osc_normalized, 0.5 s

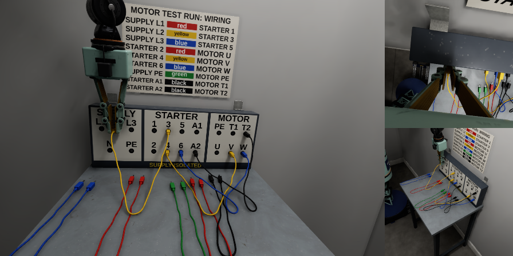R 681 -194 169, 13 6 -99, 41 -91 0, 12. Base. Camera 155 -617 337, 93 27 -24, 29 -95 7

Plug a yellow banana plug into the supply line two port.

[0.024, 0.014, -0.006, 0.012, -0.032, -0.001, 0.99, 0.000, 0.000, 0.000]
